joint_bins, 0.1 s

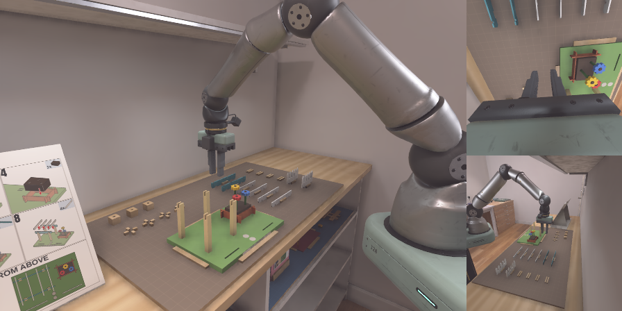R joints 14 41 -41 95 31 56 72, 445 -365 923, 0 1 -100, -67 74 1, 22. Torso joints 502. Base. Camera 521 447 1202, -15 -95 -27, -99 15 0

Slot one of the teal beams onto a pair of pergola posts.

139 133 130 123 130 128 120 52 128 128 128 128
